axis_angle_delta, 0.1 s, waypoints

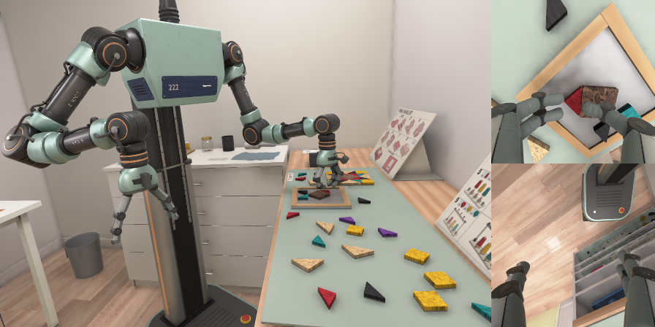R 285 -317 112, 0 0 -100, 0 100 0, 126, tips 0 -75 146, 12 74 147, -12 74 147. L 455 302 39, 0 0 -100, -25 -97 0, 24, tips 0 21 129, 12 -20 131, -12 -20 131. Base. Camera 888 -605 390, -66 72 -24, 75 66 -8

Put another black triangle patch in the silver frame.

right position: 0.0 0.0 0.0; rotation: 0.73 0.68 -0.06 0.2; index: 0.0 0.0 0.0; middle: 0.0 0.0 0.0
left position: 9.0 -0.3 0.2; rotation: -0.01 -1.00 0.09 0.6; gripper: 2.8; thumb: 0.0 0.2 0.0; index: 0.0 -0.2 0.0; middle: 0.0 -0.2 0.0
base: 0.0 0.0 0.0
